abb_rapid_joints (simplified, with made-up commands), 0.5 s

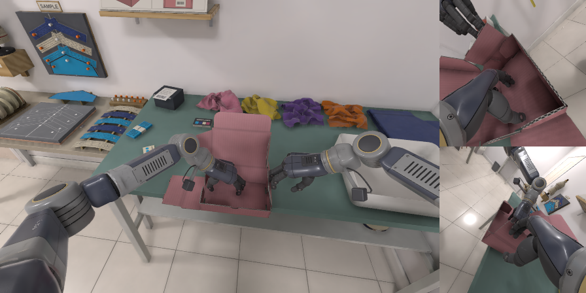R joints 48 82 -96 78 129 -55 -78, 525 -120 916, 14 22 -97, 1 98 22, 43, tips 15 17 125, 24 76 126, 7 74 126, -10 40 66, -21 39 60. L joints 29 64 -82 64 92 -59 -66, 563 55 817, 16 -1 -99, -3 100 -2, 75, tips 16 -1 124, 23 -91 125, 6 -91 126, -9 -41 66, -22 -39 60. Torso joints 551. Base. Head 8 42. Camera 113 11 1420, 74 10 -67, 14 -99 0
T_ROB_R: MoveAbsJ [48.1,81.8,-96.1,78.0,129.3,-55.3,-78.3], v10, fine, tool0;
T_ROB_R: g_MoveTo 42.8;
T_ROB_R: Set_thumb [15.4,17.3,124.6];
T_ROB_R: Set_index [23.8,75.9,125.7];
T_ROB_R: Set_middle [6.5,74.3,125.6];
T_ROB_R: Set_ring [-9.5,40.0,65.9];
T_ROB_R: Set_little [-21.3,39.0,59.8];
T_ROB_L: MoveAbsJ [29.0,63.5,-81.5,64.3,92.4,-58.7,-66.5], v10, fine, tool0;
T_ROB_L: g_MoveTo 75.1;
T_ROB_L: Set_thumb [16.0,-0.5,124.0];
T_ROB_L: Set_index [23.3,-90.5,125.0];
T_ROB_L: Set_middle [6.3,-90.8,125.6];
T_ROB_L: Set_ring [-9.5,-40.6,65.7];
T_ROB_L: Set_little [-21.5,-39.2,59.6];
Set_torso [551.2];
Set_base [0.0,0.0,0.0];
Set_head [8.0,41.9];

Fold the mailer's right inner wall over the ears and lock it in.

T_ROB_R: MoveAbsJ [38.5,81.1,-97.6,72.0,127.5,-55.3,-73.9], v100, fine, tool0;
T_ROB_R: g_MoveTo 44.0;
T_ROB_R: Set_thumb [15.5,16.9,124.2];
T_ROB_R: Set_index [23.8,75.8,125.6];
T_ROB_R: Set_middle [5.5,77.6,125.6];
T_ROB_R: Set_ring [-9.5,40.0,65.8];
T_ROB_R: Set_little [-21.0,39.0,59.4];
T_ROB_L: MoveAbsJ [28.4,62.5,-82.1,62.8,92.1,-58.4,-68.0], v20, fine, tool0;
T_ROB_L: g_MoveTo 72.9;
T_ROB_L: Set_thumb [14.4,-4.4,124.9];
T_ROB_L: Set_index [27.4,-93.3,125.9];
T_ROB_L: Set_middle [6.3,-90.2,125.6];
T_ROB_L: Set_ring [-9.5,-40.6,65.3];
T_ROB_L: Set_little [-21.2,-39.2,58.8];
Set_base [0.0,0.1,0.0];
